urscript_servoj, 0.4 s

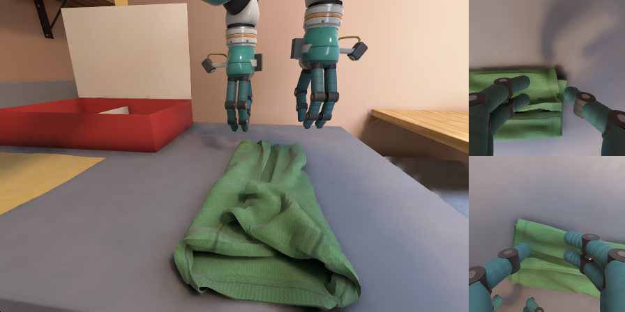R joints 127 39 -105 66 -62 74 34, 607 -74 887, -2 2 -100, -98 -22 1, 38, tips 0 -28 145, 12 27 147, -12 27 147. L joints 118 32 -92 50 -72 80 33, 642 56 867, 0 -4 -100, 99 -15 0, 38, tips 0 28 145, 12 -27 147, -12 -27 147. Torso joints 402. Base. Head 8 22. Camera 190 13 966, 92 13 -37, 14 -99 0
servoj([2.2137, 0.6872, -1.8403, 1.1513, -1.0827, 1.2955, 0.5858]) # right
rq_move(179) # right
set_thumb([0.000, -0.028, 0.145]) # right
set_index([0.012, 0.027, 0.147]) # right
set_middle([-0.012, 0.027, 0.147]) # right
servoj([2.0624, 0.5565, -1.6134, 0.8739, -1.2580, 1.4012, 0.5745]) # left
rq_move(179) # left
set_thumb([0.000, 0.028, 0.145]) # left
set_index([0.012, -0.027, 0.147]) # left
set_middle([-0.012, -0.027, 0.147]) # left
set_torso([0.402])
set_base([0.000, 0.000, 0.0000])
set_head([0.1380, 0.3838])

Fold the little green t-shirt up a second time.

servoj([2.1421, 0.6018, -1.8346, 0.9759, -1.0566, 1.2668, 0.6600]) # right
servoj([2.0325, 0.4978, -1.6126, 0.7769, -1.2499, 1.3754, 0.6475]) # left
rq_move(178) # left
set_base([0.000, 0.000, -0.0002])
